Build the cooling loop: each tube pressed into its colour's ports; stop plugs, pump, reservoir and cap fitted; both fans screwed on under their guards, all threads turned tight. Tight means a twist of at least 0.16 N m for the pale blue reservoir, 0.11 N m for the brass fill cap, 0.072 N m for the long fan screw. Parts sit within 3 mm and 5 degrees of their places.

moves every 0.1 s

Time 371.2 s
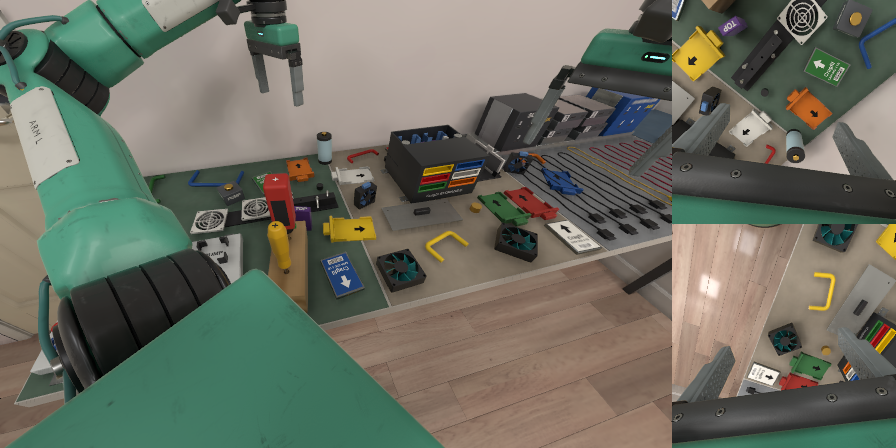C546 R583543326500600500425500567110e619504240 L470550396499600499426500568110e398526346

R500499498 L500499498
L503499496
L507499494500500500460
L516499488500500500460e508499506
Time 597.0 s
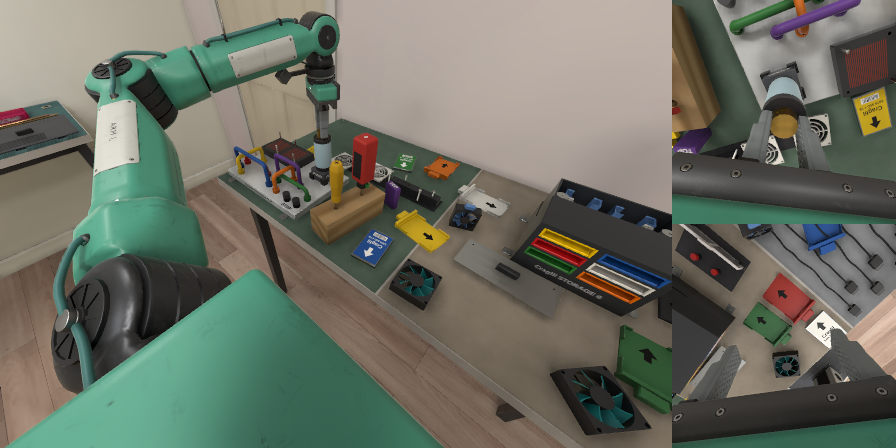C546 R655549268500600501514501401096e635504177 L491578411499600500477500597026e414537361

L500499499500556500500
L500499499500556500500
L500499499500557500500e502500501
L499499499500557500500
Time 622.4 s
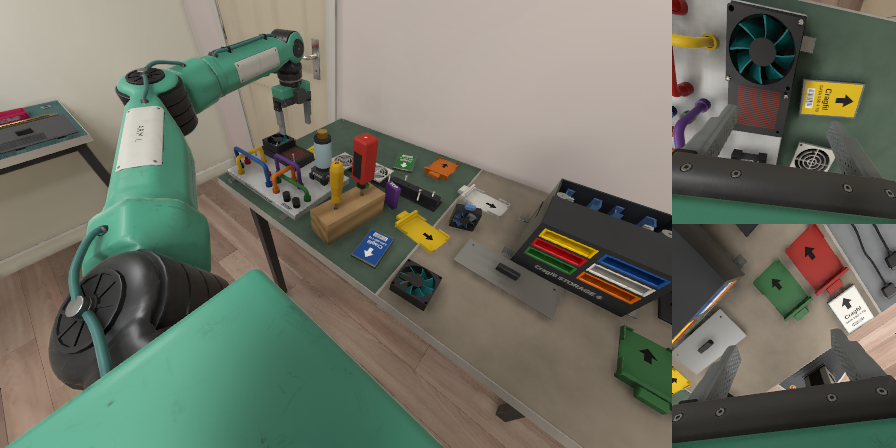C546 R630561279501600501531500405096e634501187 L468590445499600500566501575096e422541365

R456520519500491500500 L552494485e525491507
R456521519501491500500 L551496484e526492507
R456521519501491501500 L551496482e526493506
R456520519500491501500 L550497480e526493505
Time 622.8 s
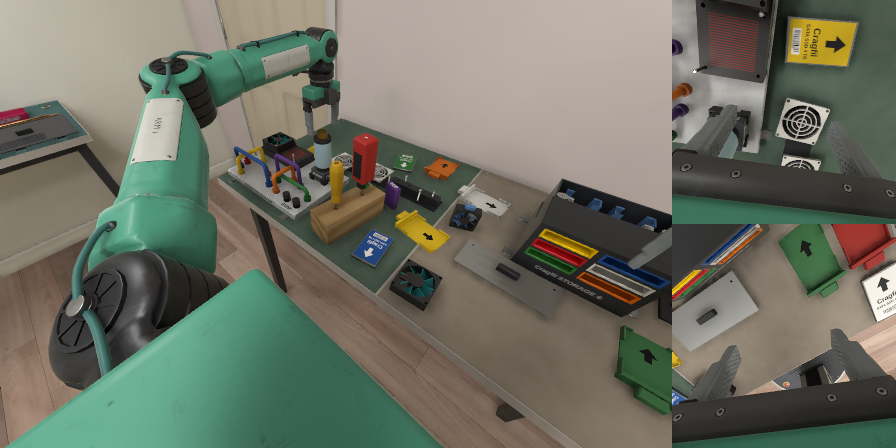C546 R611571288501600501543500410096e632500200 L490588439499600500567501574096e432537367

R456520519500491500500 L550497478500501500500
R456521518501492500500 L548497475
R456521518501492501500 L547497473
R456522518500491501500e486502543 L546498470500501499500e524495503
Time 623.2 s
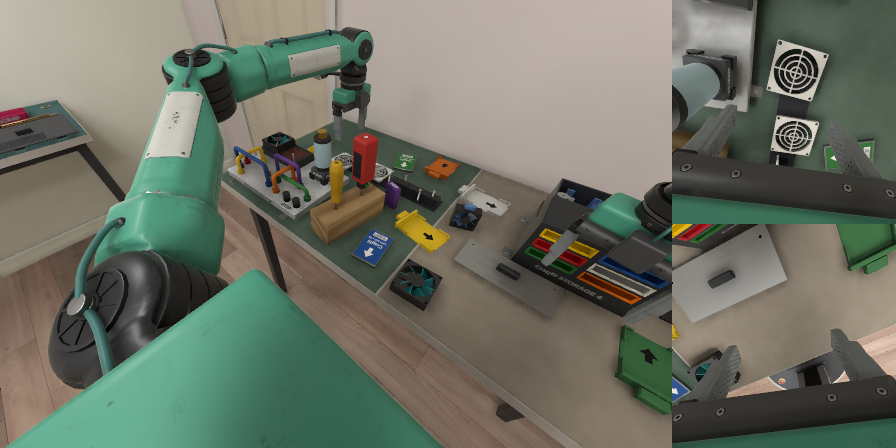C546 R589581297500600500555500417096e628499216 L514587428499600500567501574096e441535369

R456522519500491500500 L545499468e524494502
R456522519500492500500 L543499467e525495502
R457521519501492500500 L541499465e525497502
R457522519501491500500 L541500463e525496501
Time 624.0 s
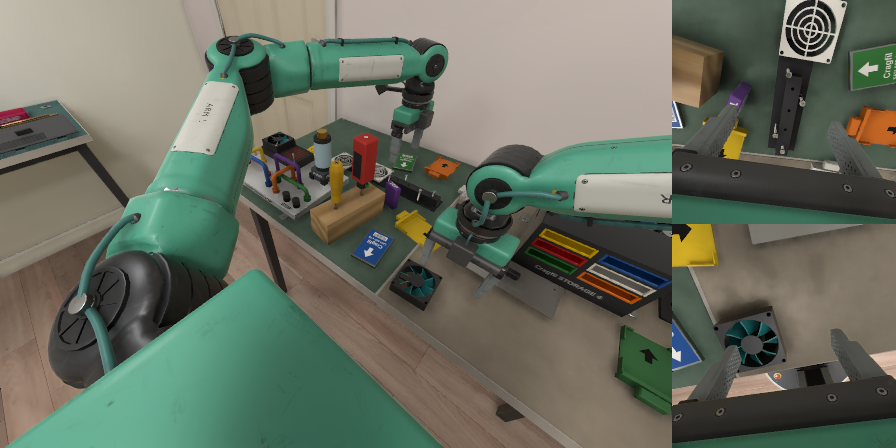C546 R552601314500600499575499434096e609505252 L549589399499600500569501573096e460531369

R470520512501494500500 L525508473
R481515507501496500500 L515510483
R490510504 L506510492
R496504501500499501500 L501506497
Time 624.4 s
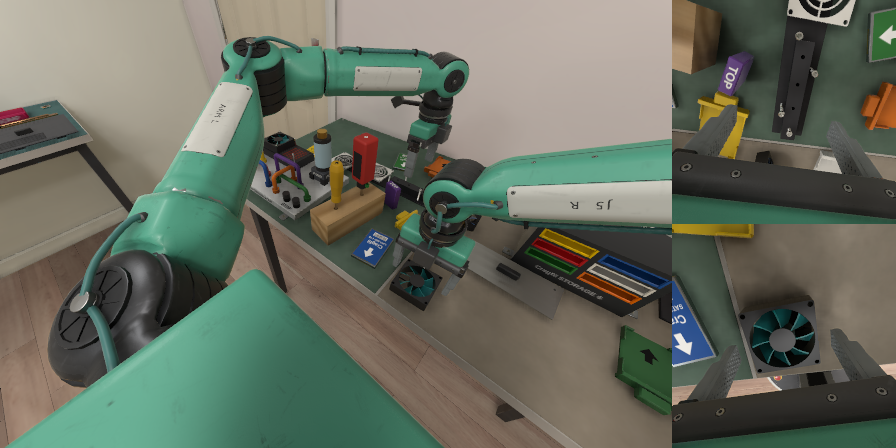C546 R543608318500600500579500438096e602510260 L556594391499600500569501573096e466532369

R499501499
hold
hold
hold
L500499499
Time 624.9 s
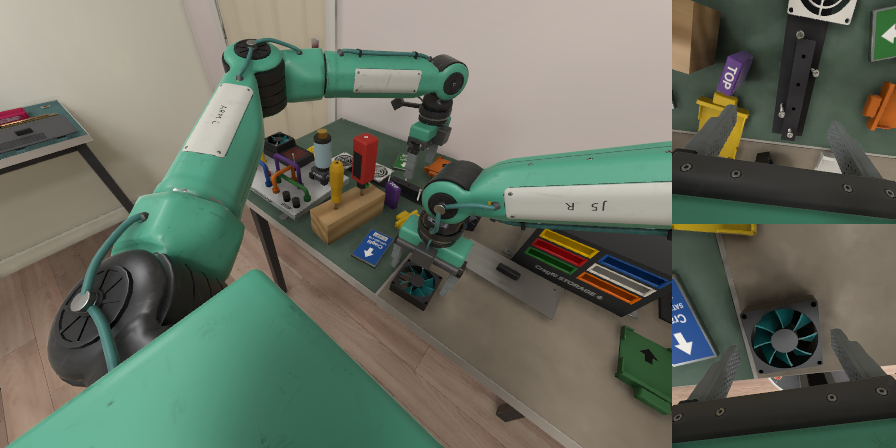C546 R543609318500600500579500439096e603510261 L556594391499600499569501573096e466532370

R501499498
L500500499
R501500498
hold
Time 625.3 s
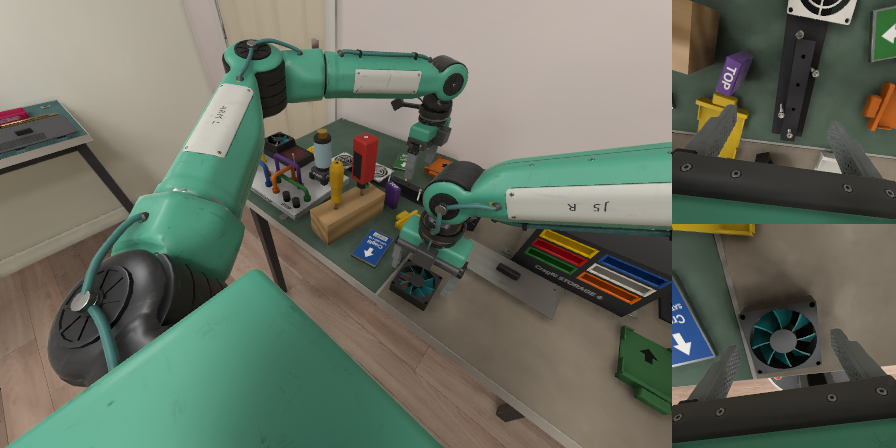C546 R543609318500600500579500439096e603510261 L556594392499600500569501573096e466532370

hold
hold
R499503499
R499507498501500500500
R499511498
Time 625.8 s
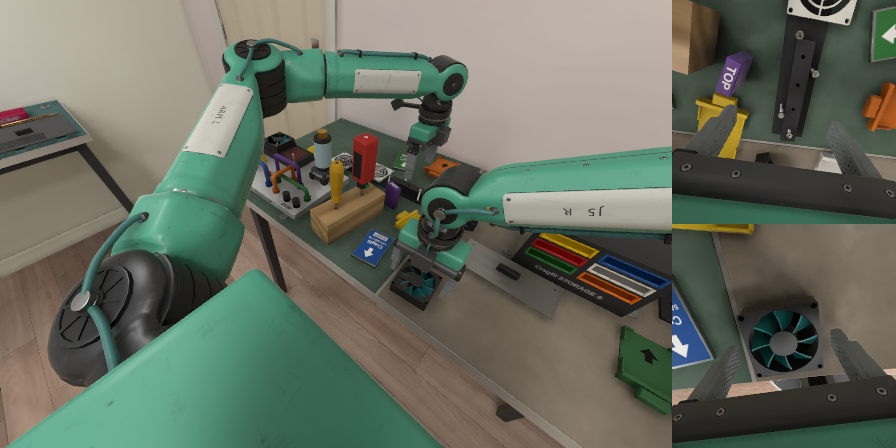C546 R543611318500600500579501439096e603511261 L556595392499600499569501573096e466532370

R499511499
R500509499
R500506499
hold
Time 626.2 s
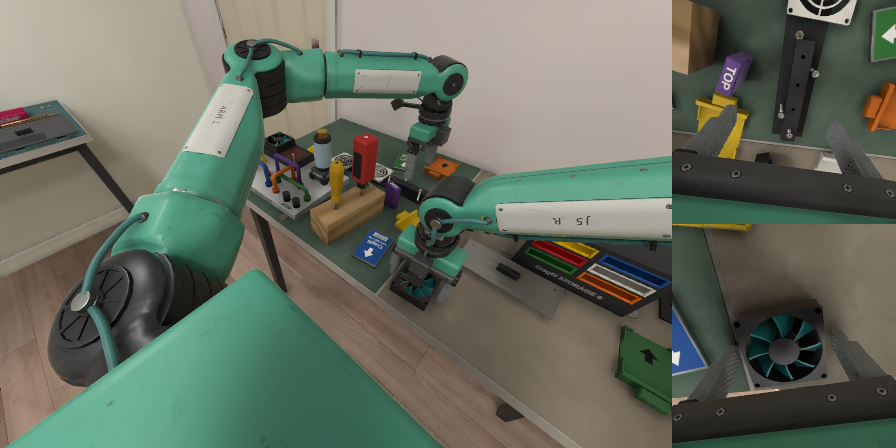C546 R543615318500600500579501439096e602513263 L556595392499600500569501573096e466532370

hold
R500499499500500500478
hold
hold
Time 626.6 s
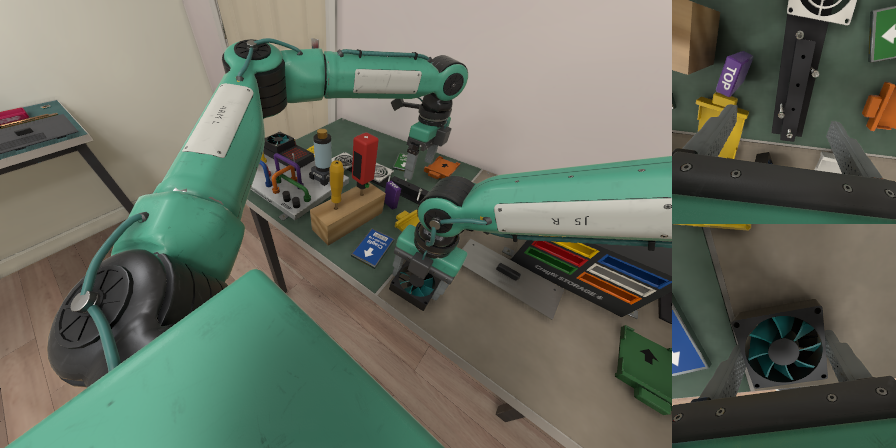C546 R543615318500600500579500439079e602513263 L556594392499600499569501573096e466532370

hold
hold
R500499498500500500493
R500499498500500500504
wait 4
R500493499
R500486499
R500476499501498500500
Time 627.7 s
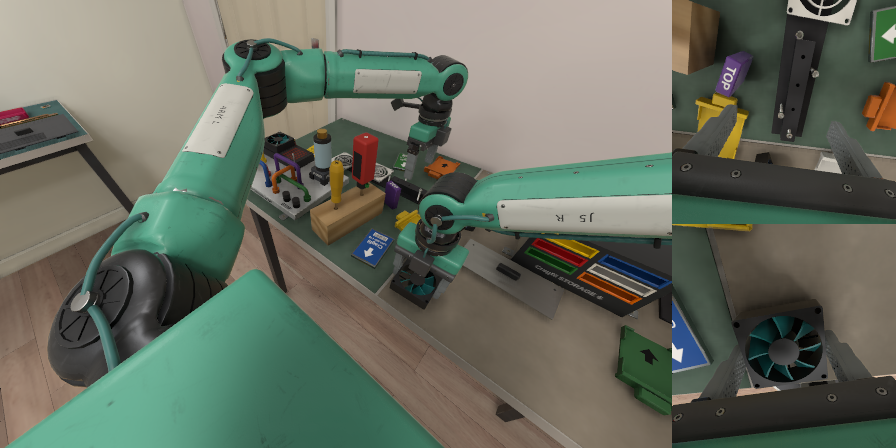C546 R543613318500600500579500439079e602512262 L556595391499600499569501573096e466532369

R500469500500495500500
R499467501500490500500
R499470502500486500500
R499473503500483500500
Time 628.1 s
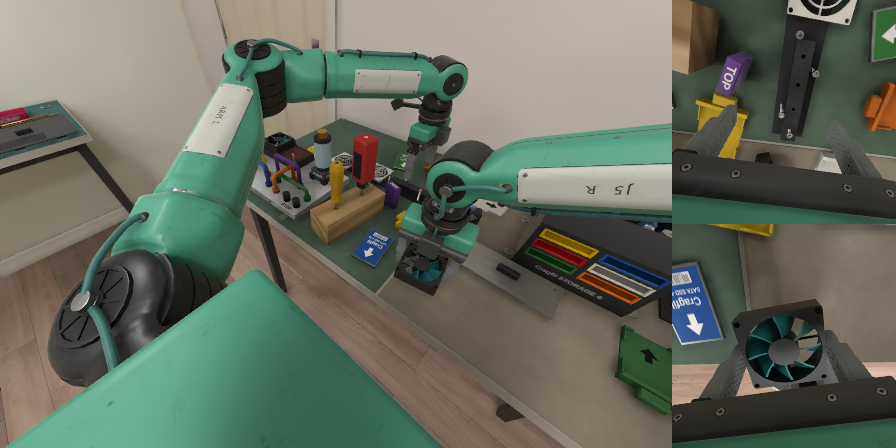C546 R542600319500600501587500450079e604508258 L556594392499600500569501573096e466532370

R498474503500482500500
R498475503500482500500
R499476503500482500500
R499477503500482500500
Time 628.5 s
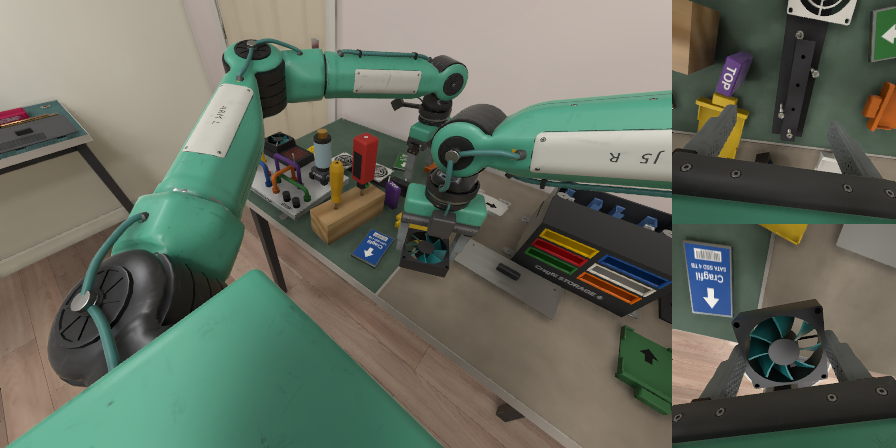C546 R542589321500600500597500475079e605507257 L556594392499600499569501573096e466532370

R498477503500482500500
R498477503500482500500
R498477503500482500500
R498477503501482500500
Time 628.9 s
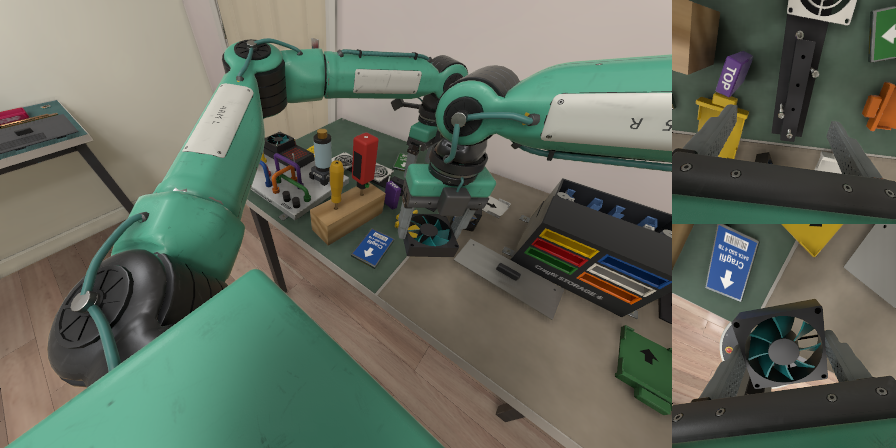C546 R541581322500600500600500499079e605507257 L556595392499600499569501573096e466532370

R498478503501482500500
R499478503500482500500
R499478503500482500500
R498479503500482500500
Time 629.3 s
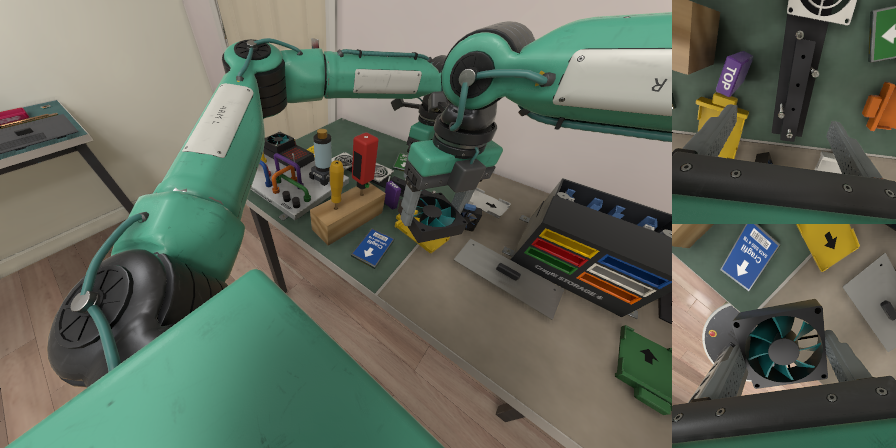C546 R540570324500600501596500529079e605507257 L556594392499600500569501573096e466532370

R498479503500482500500
R498479503500482500500
R498478503500482500500
R498478503500482500500e495497502
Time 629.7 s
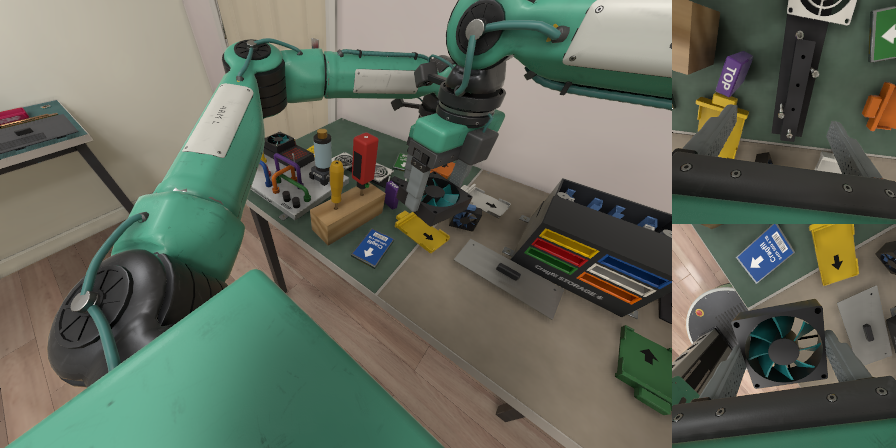C546 R539562326499600500584500553079e603507258 L556594392499600500569501573096e466532370

R499480502500482500500
R498482502500484500500
R499485502500487500500
R499489501500491500500
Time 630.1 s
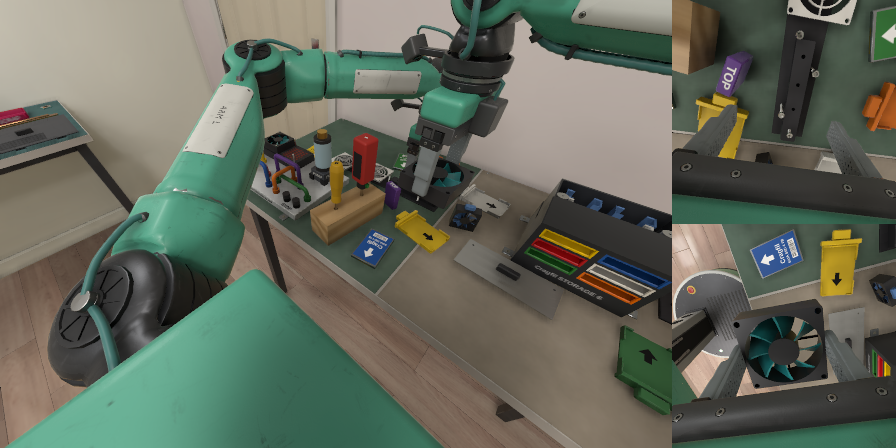C546 R539555328500600500571500570079e601506258 L556595392499600500569501573096e466532370

R500492500501494500500
L500498499
R500498498
hold
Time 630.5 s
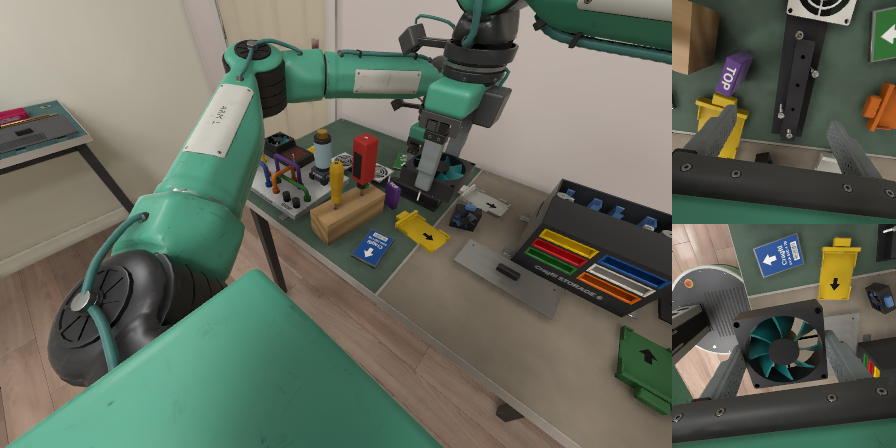C546 R539553328500600501565500576079e601506258 L556595392499600500569501573096e466532370

hold
B500502500
B502507500
B504515500
B506524500
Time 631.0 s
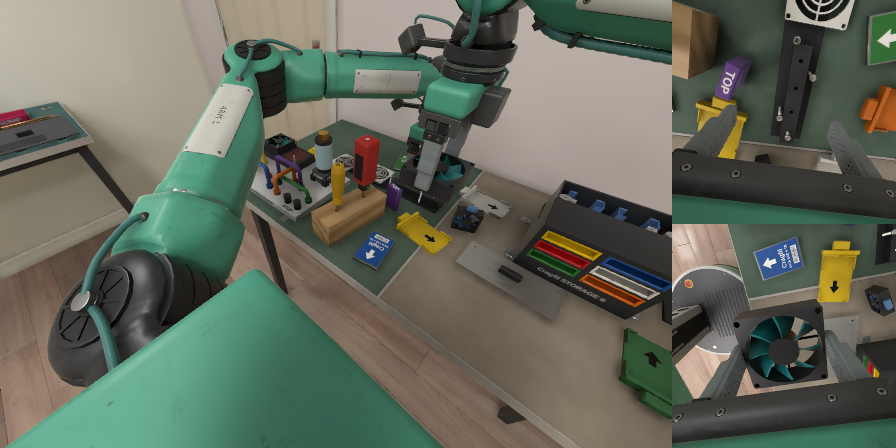C546 R538552328499600501566500575079e600506260 L556594392499600500569501573096e465532370

B507533500
B509540501
B511546501
L499499499 B513552501
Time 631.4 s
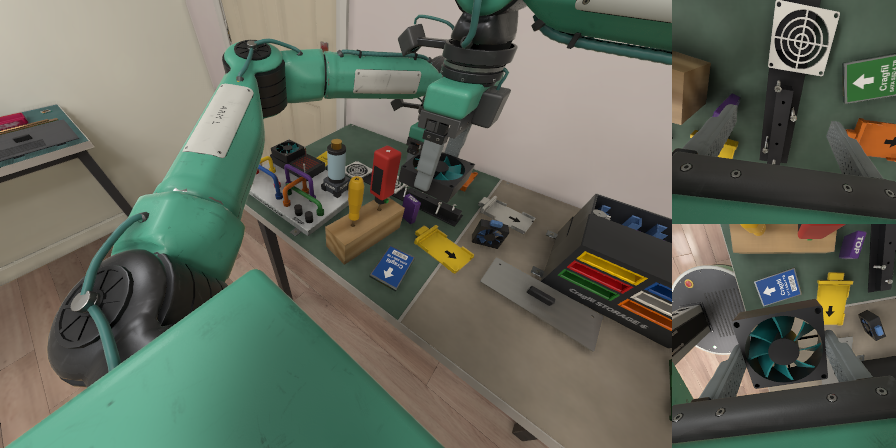C546 R539553328500600501566500575079e601506259 L556594392499600500569501573096e466532370

B514558500
B515562501
B516565501
B516568501
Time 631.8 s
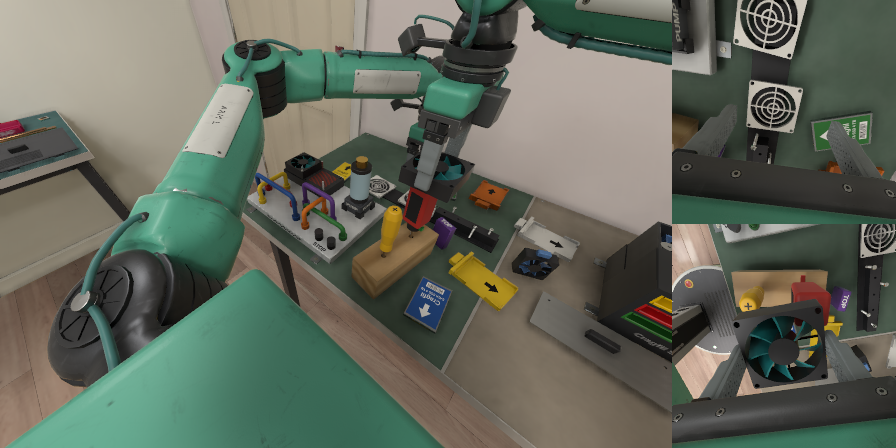C546 R539553328500600501566500575079e599506262 L556595392499600500569501573096e463532373

B516569501
B516570501
B517569501
B517568501
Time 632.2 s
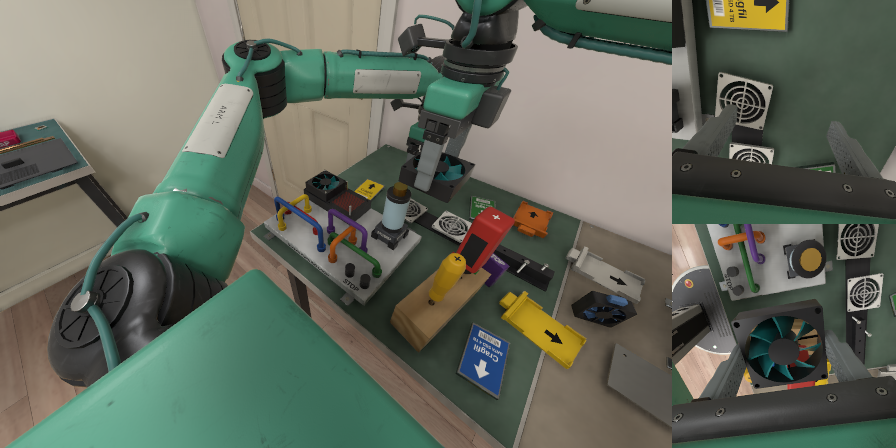C546 R539553328500600501566500575079e601506259 L556595392500600499569501573096e466532370

B516565501
B514561500
B513556500
B512551501
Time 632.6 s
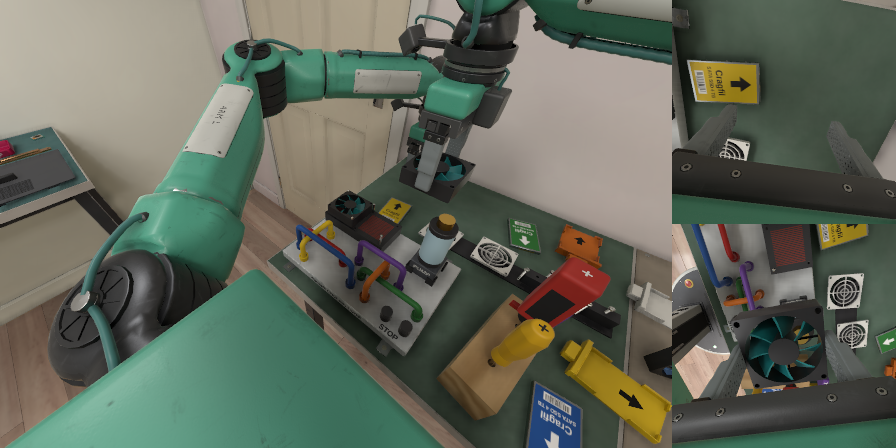C546 R539553328500600501566500575079e602506258 L556595391499600499569501573096e466532369

B511545501
B509539501
B507531500
B505523500
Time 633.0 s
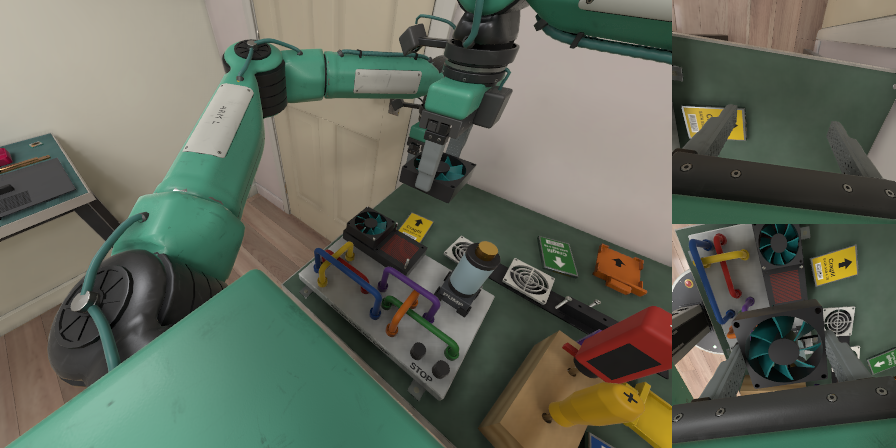C546 R539553328500600501566500575079e601506259 L556595391499600499569501573096e465532370

B504514500
B502506500
hold
hold
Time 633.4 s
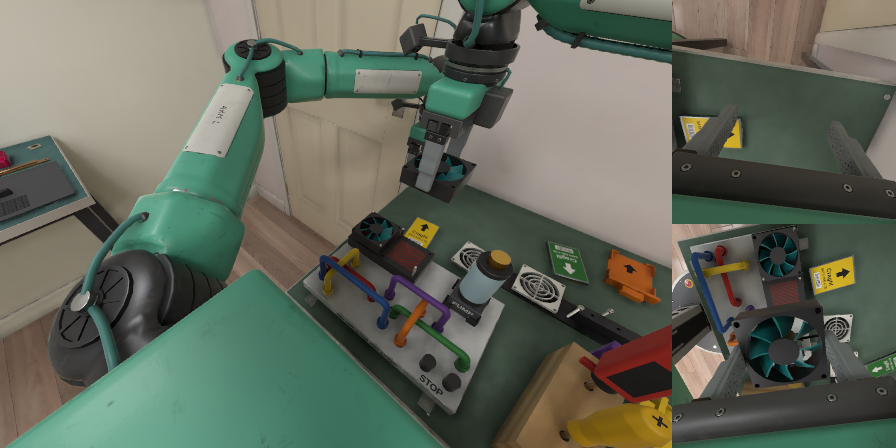C546 R539553328500600501566500575079e601506258 L556595391499600499569501573096e466532369

hold
hold
hold
hold
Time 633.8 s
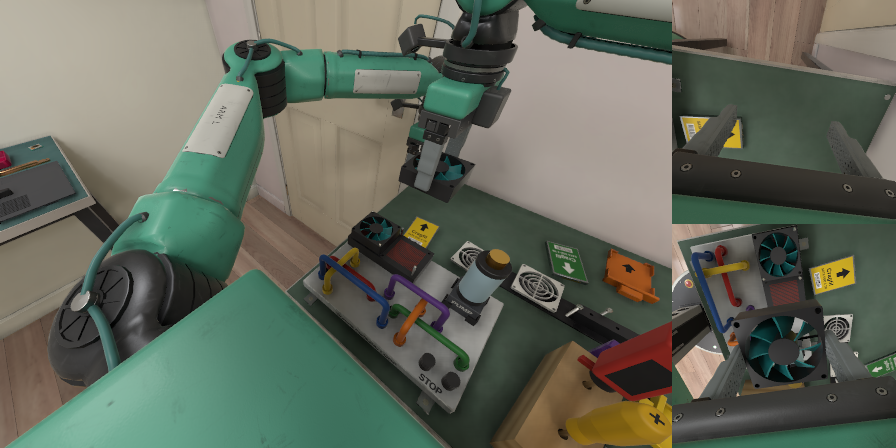C546 R539553328500600501566500575079e601506258 L556595392499600499569501573096e466532370

hold
R500504498 L494498499
R500511499 L486498500
R499522500 L474497501
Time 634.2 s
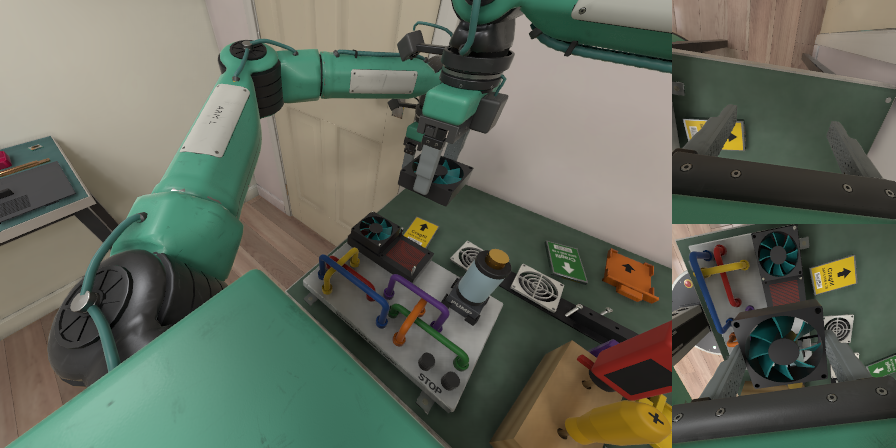C546 R539555328500600501566500576079e601507259 L553594392499600500569501573096e463533370

R499531501 L463496501
R499540501 L454496502
R500546501500501500500 L449496502e455503497
R500548500 L448496502e453503494
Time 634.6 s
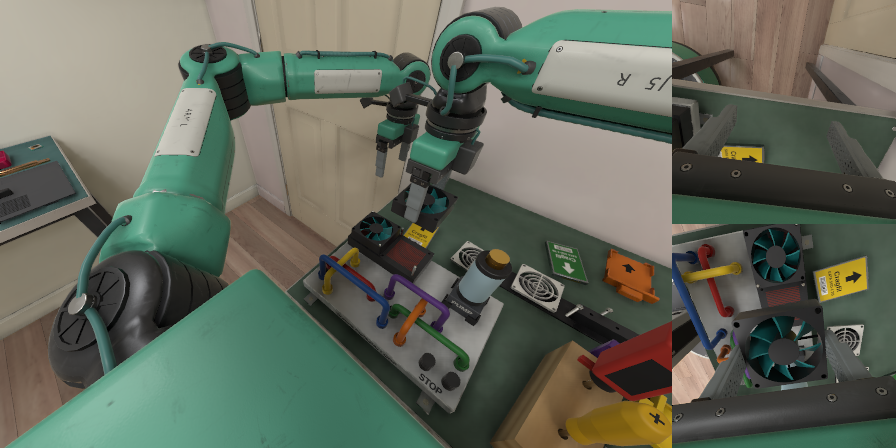C546 R538572329500600500566500575079e604514262 L535593393500600500569500573096e445534369

R500546500 L448495502e453506492
R500540500 L447496502e456509491
R500533500 L447496502e457511489
R500522499 L447496503e458512487
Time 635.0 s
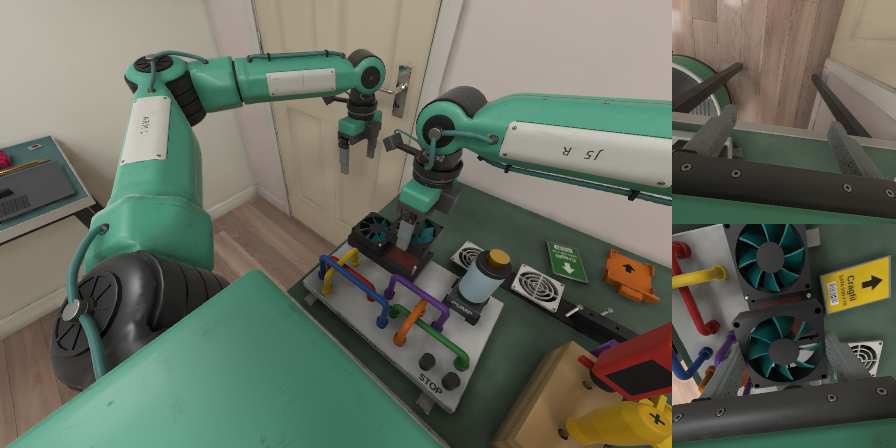C546 R539588330500600500566500575079e605522265 L515592394500600500569500573096e424537365

R500513499 L447497503
R500505499 L448497502
L448497502
L448497502
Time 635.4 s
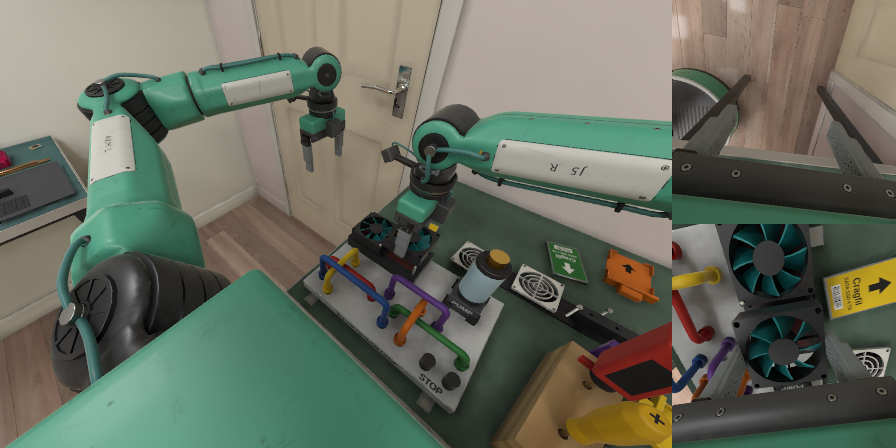C546 R539594330500600500566500575079e606524266 L493591396500600500569500572096e406544357

L447497502
L447498502
L448499503
L448500502
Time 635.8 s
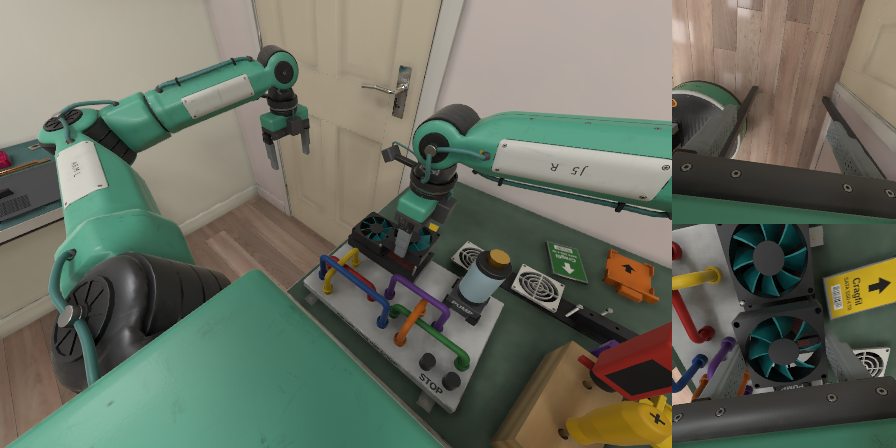C546 R539594330500600500566500575079e606524266 L468591397500600499569500572096e392553347

L449501502
L455503502
L463504501
L475505500e491512488
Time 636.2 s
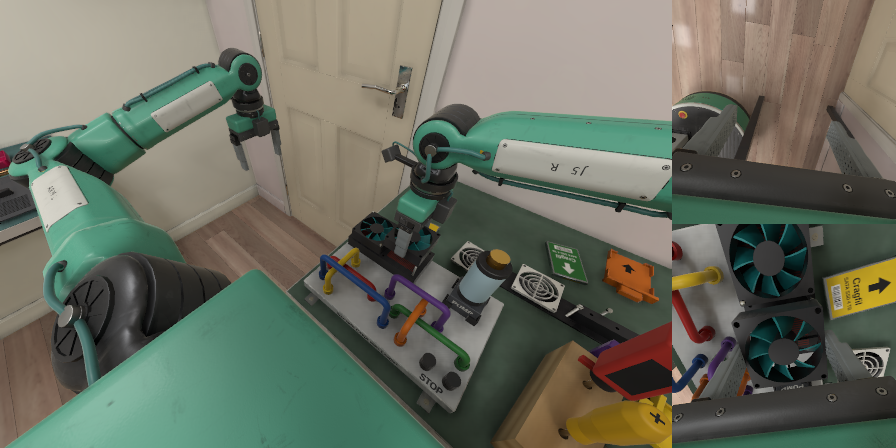C546 R539594330500600500566500575079e606524266 L449592398500600499569500573096e383561337

L486505500e497510495
L495502500e499504499
hold
L500499498
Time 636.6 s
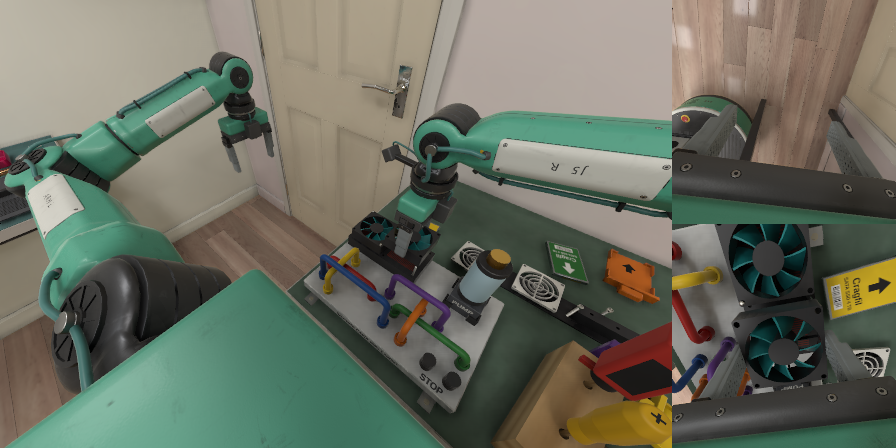C546 R539593330500600500566500575079e606524266 L445593399499600499569501573096e381563336

hold
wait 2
R500500499
R500501499
R499502499
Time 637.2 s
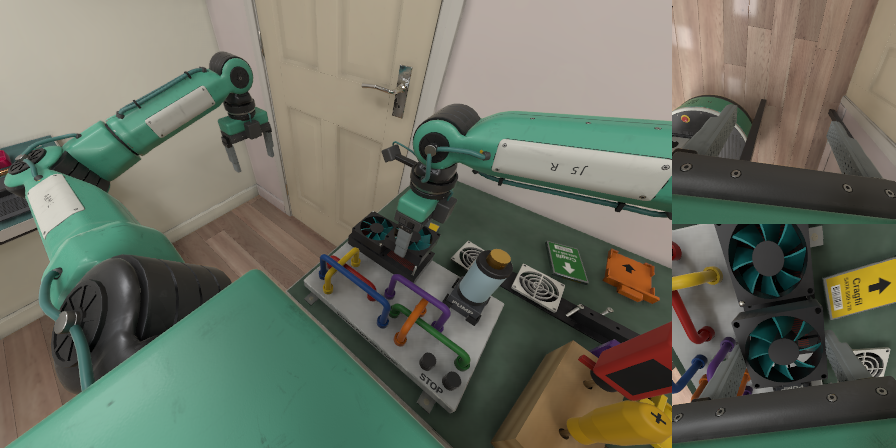C546 R539594330500600500566500575079e606524266 L445593399499600500569501573096e381563336

R499503498
R500504498
R501505499
R501505499
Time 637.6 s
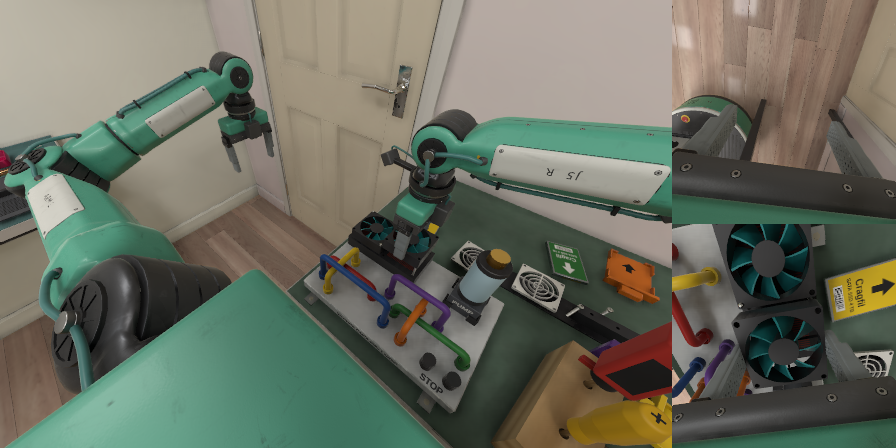C546 R539596330500600500566500575079e606526267 L445593399499600500569501573096e381563336

R500505499
R500504498
R500504498
R500504498
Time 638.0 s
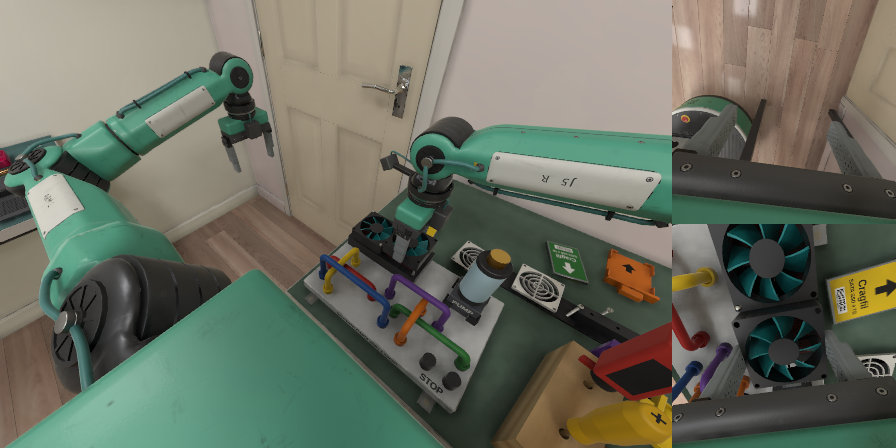C546 R539598330500600500566500575079e606527267 L445593399499600500569501573096e381563336

R500505499
R500505499
R500505499
R500504499
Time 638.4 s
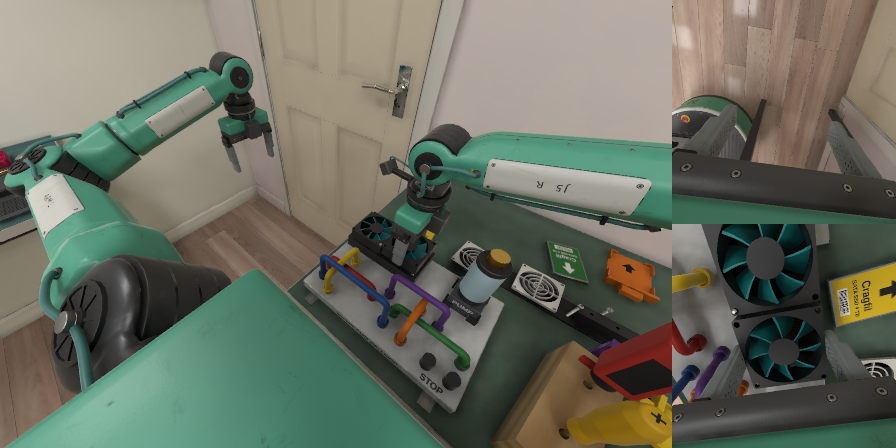C546 R539601330500600500566500575079e606528267 L445593399499600500569501573096e381563336

R500504499
R500504498
R500505498
R500505499
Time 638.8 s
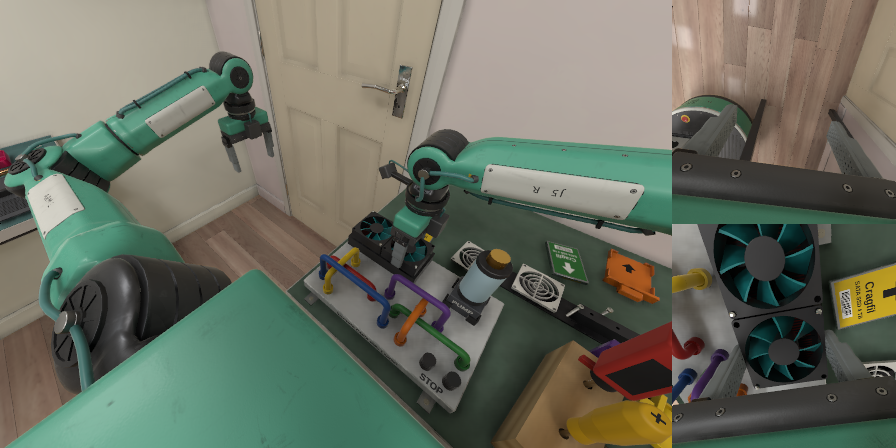C546 R539603330500600500566500575079e606529268 L445593399499600500569501573096e381563336

R500499499
hold
hold
hold
hold
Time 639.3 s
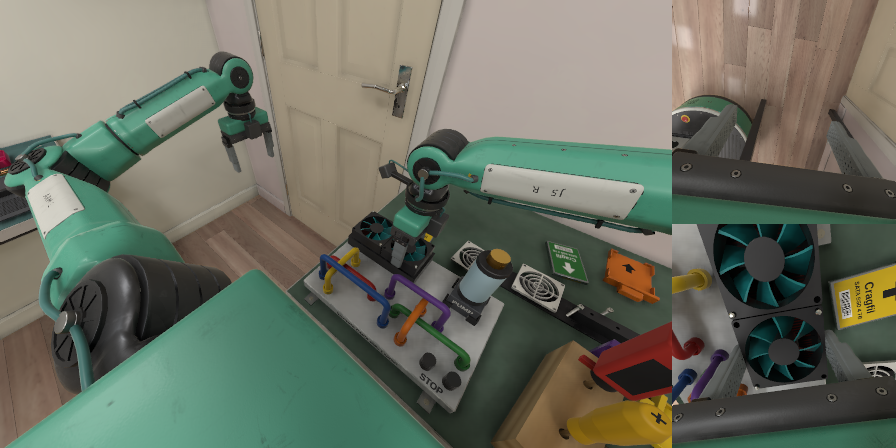C546 R539603330500600500566500575079e606529268 L445593399499600500569501573096e381563336

hold
R500499498500500500510
R500499498500500500508
hold
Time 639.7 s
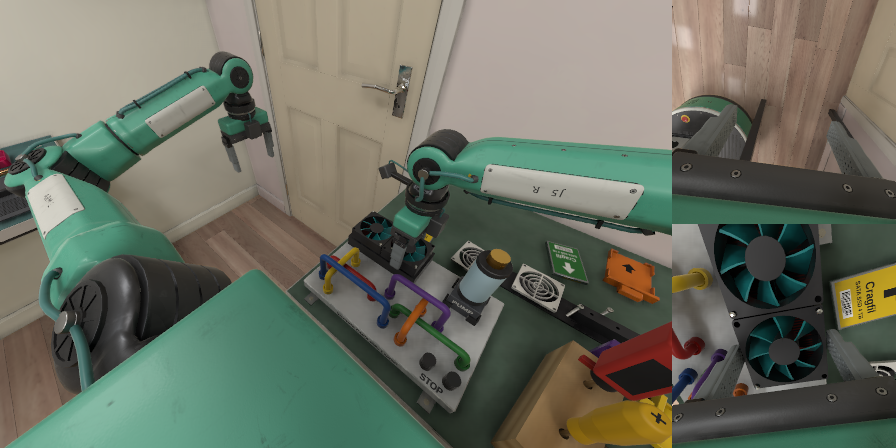C546 R539603330500600500566500575087e606529268 L445593399499600500569501573096e381563336

hold
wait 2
R500493499 L506498496
R501487499 L513498492
R504480500 L524497486
